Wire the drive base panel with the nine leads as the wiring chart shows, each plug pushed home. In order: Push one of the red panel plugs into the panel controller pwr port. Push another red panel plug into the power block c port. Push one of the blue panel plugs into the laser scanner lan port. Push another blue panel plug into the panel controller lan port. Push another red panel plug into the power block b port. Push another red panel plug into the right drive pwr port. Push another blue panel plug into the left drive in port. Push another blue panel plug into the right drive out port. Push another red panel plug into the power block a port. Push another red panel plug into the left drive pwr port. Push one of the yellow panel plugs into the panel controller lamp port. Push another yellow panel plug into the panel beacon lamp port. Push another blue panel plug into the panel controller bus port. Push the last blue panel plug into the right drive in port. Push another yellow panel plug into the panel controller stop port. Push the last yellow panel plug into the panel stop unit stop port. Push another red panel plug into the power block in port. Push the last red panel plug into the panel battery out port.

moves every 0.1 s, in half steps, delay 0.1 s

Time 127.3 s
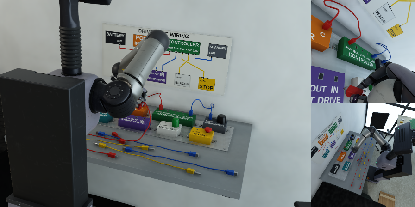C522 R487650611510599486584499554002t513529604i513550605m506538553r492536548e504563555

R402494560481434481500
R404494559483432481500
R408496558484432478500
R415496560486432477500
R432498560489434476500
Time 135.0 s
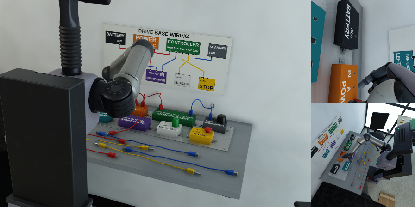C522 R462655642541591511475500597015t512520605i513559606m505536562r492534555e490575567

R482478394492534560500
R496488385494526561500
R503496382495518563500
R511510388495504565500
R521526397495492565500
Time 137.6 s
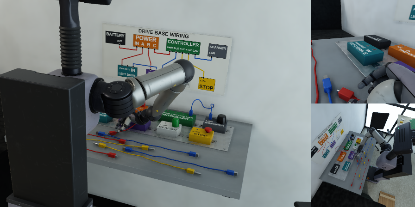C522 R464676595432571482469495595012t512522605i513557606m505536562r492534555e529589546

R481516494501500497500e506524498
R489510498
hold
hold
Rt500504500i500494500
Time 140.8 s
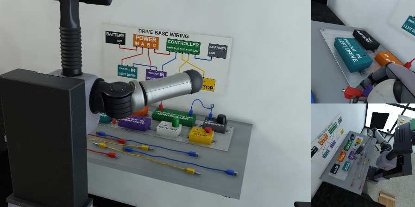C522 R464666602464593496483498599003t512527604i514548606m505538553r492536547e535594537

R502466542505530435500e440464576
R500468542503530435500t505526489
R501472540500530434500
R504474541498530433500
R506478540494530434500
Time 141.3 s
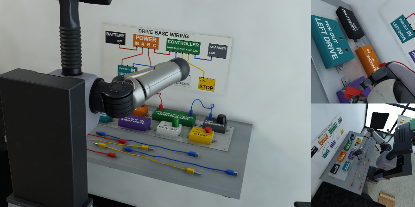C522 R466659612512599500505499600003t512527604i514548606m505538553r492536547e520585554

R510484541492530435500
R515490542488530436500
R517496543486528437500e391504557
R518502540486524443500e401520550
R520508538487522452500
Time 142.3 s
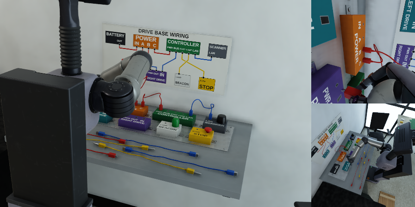C522 R474660625564574478532500595003t512527604i514548606m505538553r492536547e489587571

hold
R500500500
hold
hold
R500506500502500495500
R499512503506500492500
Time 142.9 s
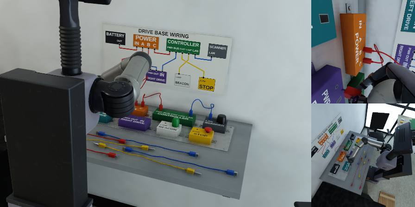C522 R475660626564573478532500595003t512527604i514548606m505538553r492536547e489588571

R498516501506500492500
R498516501
R499516498
R499516498
hold
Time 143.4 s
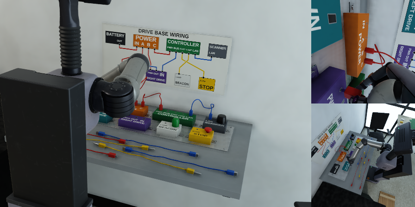C522 R475664626567571480532496595003t512527604i514548606m505538553r492536547e487590572

Rt506526489i505476488
hold
hold
hold
hold
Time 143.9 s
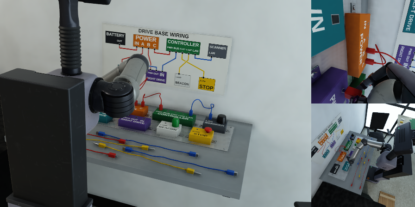C522 R475664626567571480532496595003t512527604i513548606m505538553r492536547e486591572

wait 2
R499508498t507530486i506472485
R499514498t507530485i506472484
R499518496t507531485
R501522496i506471484
R502524493
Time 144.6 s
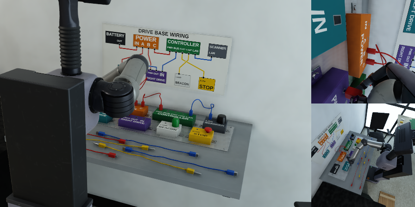C522 R474665626567571480532495594003t512528604i513549606m505538553r492536547e486592572

R502528493498500501500
R502532493
R501528491
R501528491t506529486i507470483
R502526493
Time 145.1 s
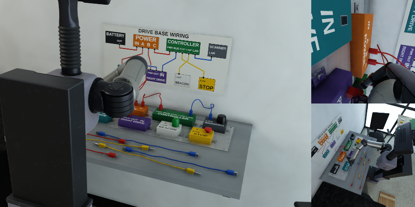C522 R474667626568571481533494594002t510529604i513550606m505538553r492536547e485593572

R503518497
R504510501
R504508501
hold
hold
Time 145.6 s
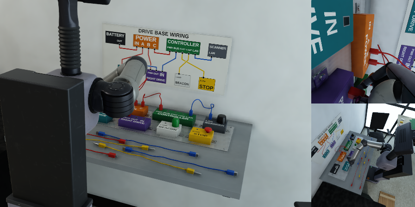C522 R474667626568571480533495594001t508530603i513551606m505538553r492536547e485593572

hold
R503498501
R503486503t505521491i505475488
R503486503t501508498i501491497
R503486503t499500500i500501500
Rt499499499i500503500
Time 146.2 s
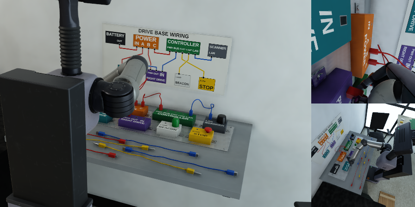C522 R474666626567571480533496594003t510528604i513550606m505538553r492536547e486592572

Rt499499499i500504500
Rt498498499i499505500
Rt501495500i499506500m500498503r500499504
Rt503495501i500503500m500499503r500498505
Rt503497501m500499506r500498506
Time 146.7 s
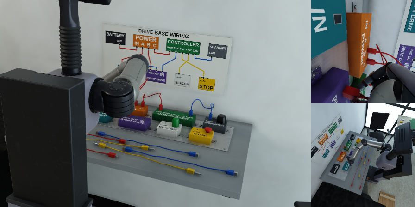C522 R475665626567571480533496594010t509524603i512556606m505537554r492536547e486591572

Rt502500501m500500505r500499505
Rm500500503r500500504
Rt501501500m500500502
R497498499i500499499m500500502
R497496499
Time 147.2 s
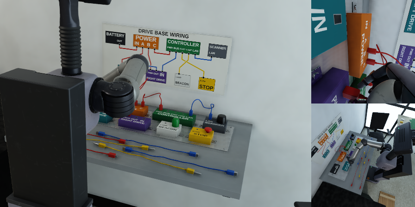C522 R475665626567571480533496594012t512522605i513557606m505536560r492534555e486591572

Rm500500502
R490502497
R480508498502500499500
R470502498503500501500
R461492497504500505500t500497500i499503500
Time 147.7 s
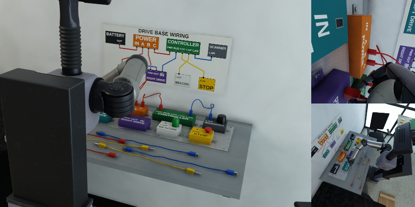C522 R473666626567571480532496594011t512522604i513556605m505536562r492534555e484592572

R457480487505500515500m500501500
R457472475509500526500
R465468455514498540500i500501500
R474466437515496550500e589462471
R482470426518496557500e610462457
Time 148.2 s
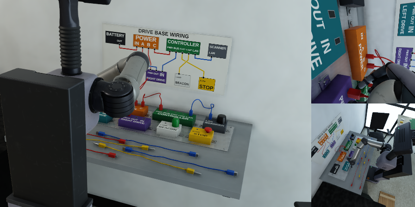C522 R465662622556582485533495594016t512519604i512559605m505537562r492534555e487588571

R489476421520496563500e619476447
R492486422521496565500e621490440
R493498426521496565500
R496508434521494565500
R498518439521494567500
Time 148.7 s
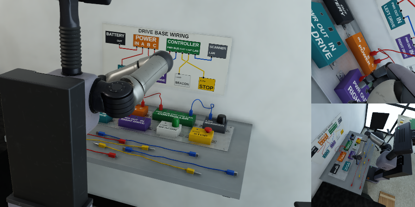C522 R462660608517599499531496595016t512519604i513559605m505537562r492534555e509584562

R499524443519494567500
R499528443519494567500
R499530443521494565500e589578399
R498532446521496565500
R498532446521496565500
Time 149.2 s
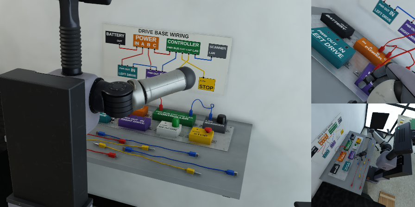C522 R461665598471595513529496596016t512519604i513559605m505537562r492534555e530594545

R499532448521496565500
R500530451521496558500
R499526456518496551500
R499520466514496540500
R500516475509496526500
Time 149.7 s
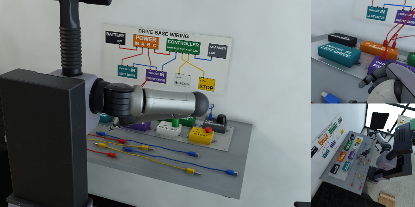C522 R460670588434571524529495596016t512519604i513559605m505537562r492534555e541612520

R499510485505498515500
hold
hold
hold
hold
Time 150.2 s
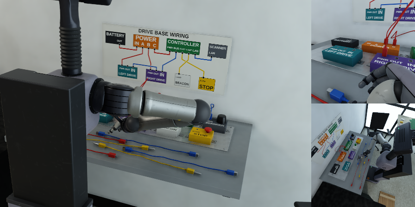C522 R460671586429566525528495596016t512519604i513559605m505537562r492534555e542615516

hold
hold
hold
R499500503
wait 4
R490504501t500503500i500498500
R479508505502500499500t501511498i501490498m500500499r500500499
R463516511t500504500i500497500m500499500r500499500
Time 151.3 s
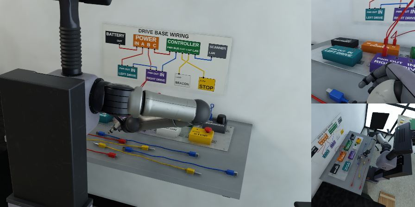C522 R459672586429566525528495596015t512520604i513559605m505537562r492534555e542615517

R450522515501500497500t501512497i501489497m500500499r500500499
R451526517501500497500t500496501i500504501m500500501r500500501e475538549
R458528515t500495501
R472524510i499507502
R482518504
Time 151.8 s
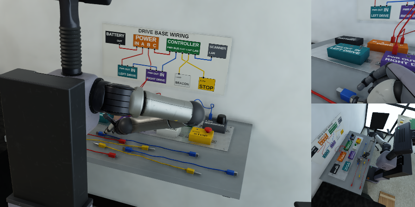C522 R452676589430567525528493596007t513525604i513554605m506537562r492534555e538620525

R491510503
hold
hold
Rt500505500i500495500
Rt500506500
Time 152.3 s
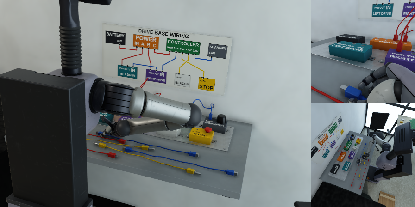C522 R450678590430567525528493596012t513522605i513557606m506537562r492534556e536623527

Ri501494500
Rt500505500i501494500
Rt500505500i501494500
Rt500506498i501493498
Rt501517494i503482493m500500498r500500498
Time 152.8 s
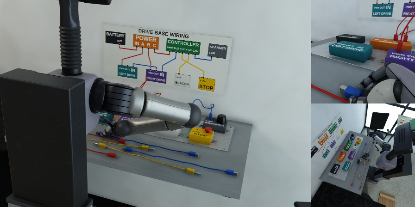C522 R450678590430567525528493596004t513527605i513551606m506537562r492534556e536623527

Rt502527489i505473488m500500497
Rt503528488i505473487r500500497
Rm500500497
Rm500500497r500500498
Rr500500498
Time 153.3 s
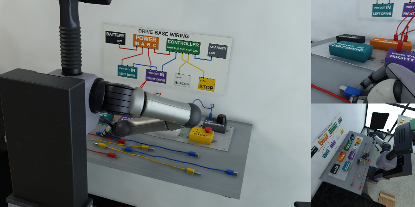C522 R450678590430567525528493596002t513528605i513550606m506537558r492534552e536623527

Rm500500497r500500498
hold
Rm500500498r500500498
Rm500500498r500500498
R496494501
R497486503m500500498r500501498
R496476506499498498500
R496468512498494494500
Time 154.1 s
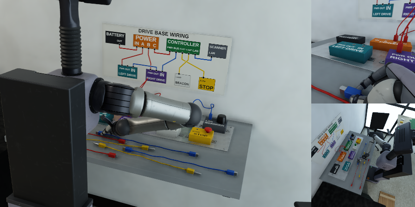C522 R450677590430567525528493596002t513528605i513550606m506537554r492535548e536622527

R494460519498488488500
R492456526495482480500m500501499r500501499
R489458534494472470500
R488462538494466464500
R487468543494460458500
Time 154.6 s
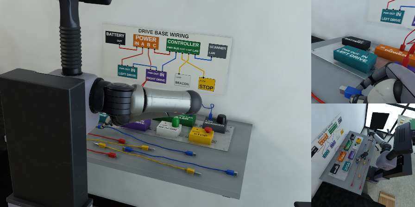C522 R449670594436575516516493598002t513528605i513550606m506538552r492536547e536613534

R486472545494456453500
R487474547497454450500
R487474547501454449500
R486474545505454447500e394366561
R486476543509454448500e382376550
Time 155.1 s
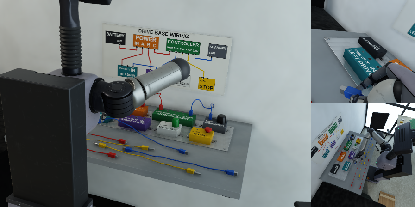C522 R447666602461592498484495599003t513528605i513550606m506538552r492536547e525587550

R486476543514454449500e376392539
R486476543516454450500
R485478541519454451500
R487478541521454452500
R486480539525454455500
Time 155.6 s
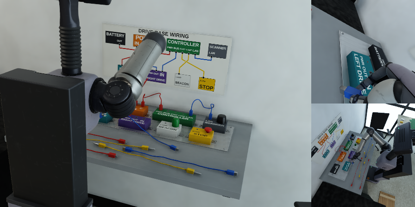C522 R445662611495600501452497588003t513528605i513550606m506538552r492536547e501566558

R486480539527454457500
R487482536530454460500
R490482537533454461500
R494484536536454464500
R498488537539454467500
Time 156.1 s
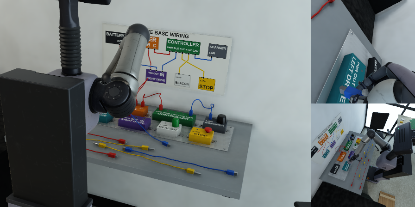C522 R444658620520595523426499568003t513528605i513550606m506538552r492536547e486559559

R504494537541456471500
R509498537542456475500
R511504537537462479500
R513508536535466484500
R512512534526474489500
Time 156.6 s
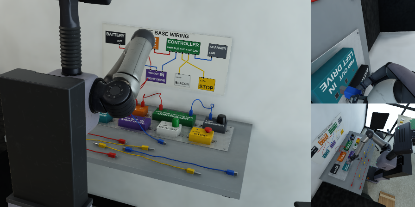C522 R445657628525581554410500543003t513528605i513550606m506538552r492536547e491564561

R512514528518482491500
R507514521511490496500
R505510515
R501506508
hold
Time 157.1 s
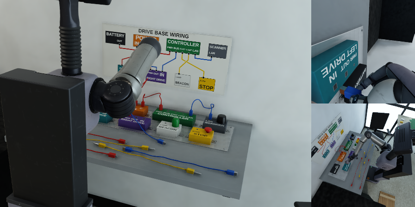C522 R447659634522573564406499533003t513528605i513550606m506538552r492536547e497572563

hold
hold
hold
R499500498
hold
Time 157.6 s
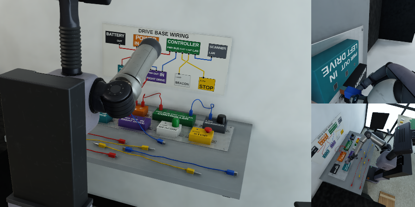C522 R447660634522573564406499533003t513528605i513550606m506538552r492536547e497573563

hold
hold
hold
hold
R498504501500494500500
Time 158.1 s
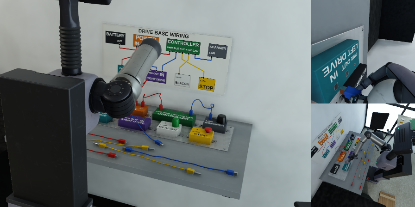C522 R447660634522573564406499533003t513528605i513550606m506538552r492536547e497573563

R498508501498490501500
R498512501
R499514498
R499516498
R499514498e508518504
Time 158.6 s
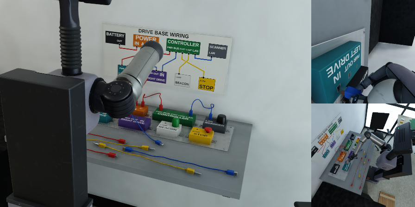C522 R447662634519574565404499529003t513528605i513550606m506538552r492536547e499576564

R497510499e507514502
hold
hold
hold
R500502500
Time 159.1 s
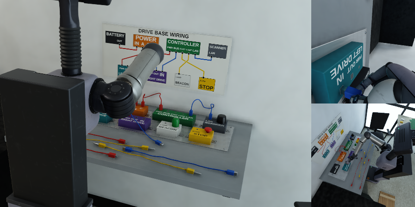C522 R447663634519574565404499529002t512529605i513550606m506538552r492536547e500577564

hold
R500504500t504531485i506470483
R502510499t505534482i507467480
R502516499i507466479
R504520499t506535481
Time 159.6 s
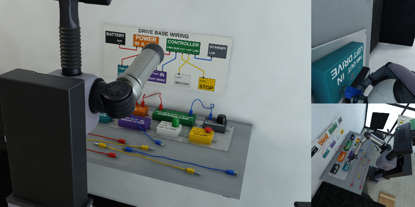C522 R447664634519574565404499529002t512529605i513550606m506538552r492536547e500578564

R506526500
R508526499
R508532499
R509536501
R510536503
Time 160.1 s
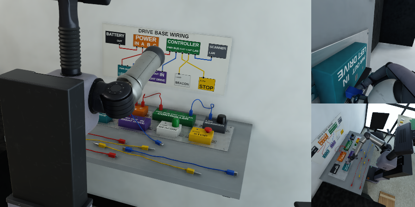C522 R447666634519573566404499529001t511530604i513551606m506538552r492536547e501580565

R509532501
hold
R503520503t508532483i508464479
R501512504
R499510504
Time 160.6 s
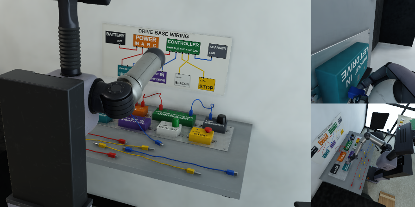C522 R447667633519573566404498529001t508531603i513552606m506538552r492536547e502582565

hold
hold
hold
R499498503
R497488503t506525488i506471486
R497486503t502509497i502490497
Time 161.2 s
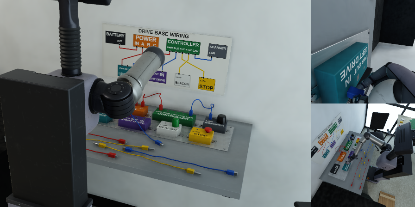C522 R447667633519573565404499529001t509531604i513552606m506538552r492536547e501581565

Rt499500500i500501500
Rt498499500i499502500
Rt498498499i499503499
R497496499t498497499i499504499
Rt501494499i500505499m500499504r500499504
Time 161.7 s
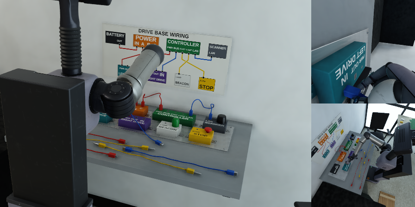C522 R447665634519574565404499529006t510527604i513554606m506538552r492536547e500579565

Rt502494500i500503500m500499503r500498505
Rt503496501i500501500m500499507r500498507
R499498498t502499501i500499500m500499506
Rm500499504r500500504
R497496499m499500503
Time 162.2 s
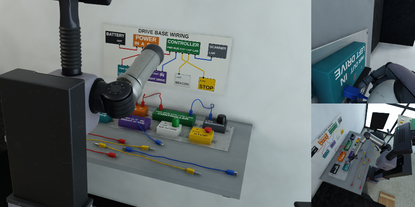C522 R447665634519574565404499529013t512521604i512558605m506536559r492534553e500579565

hold
R497502491
R497508480502500499500m500501501
R497504467502504499500
R495494457502508499500t501498500i500502500
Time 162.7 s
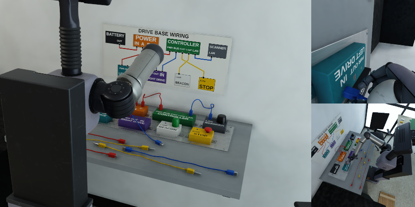C522 R447665633519574565404499529012t512522604i513557605m505536561r492534555e500578564

R499482449502516499500e496466489
R505476441500526500500
R517476441499540498500t500499500
R530478441499552498500
R540478444499560496500
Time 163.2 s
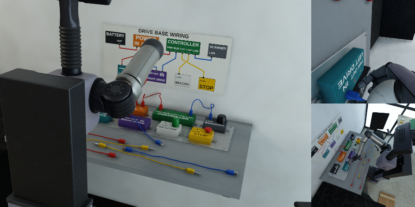C522 R448662623527573562409499541015t513520605i513559605m505537562r492534555e499572562

R545480446499566496500e461460491
R549482447498568494500e463468492
R552482448498570494500e466474495
R555484451498570494500e471480497
R556486453499570496500e478486497
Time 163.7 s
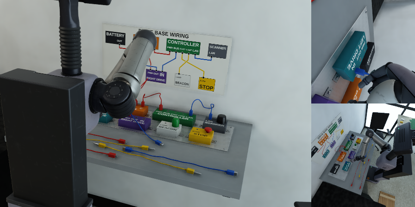C522 R458658612552573544435501576015t513520605i513559605m505537562r492534555e492564560

R556488455497570497500e485492499
R559490456497570497500
R559492458497570497500
R558492460497570497500
R557496463497570497500
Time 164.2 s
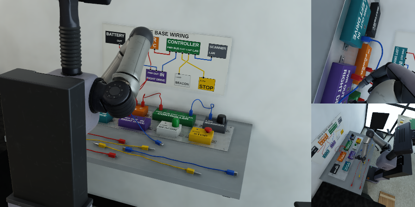C522 R471656601568572510482503598015t513520605i513559605m505537562r492534555e489562560

R554500466497570499500
R551506469497570499500
R545512471497568499500
R542518475496568499500
R539520478496566499500
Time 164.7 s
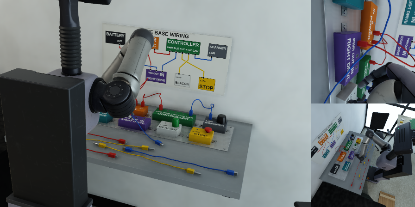C522 R481657594566572479525505597015t513520605i513559605m505537562r492534555e490564561

R534520482497562499500
R528518484498552501500
R521514486498540501500
R516508490498528501500
R508504493500518500500
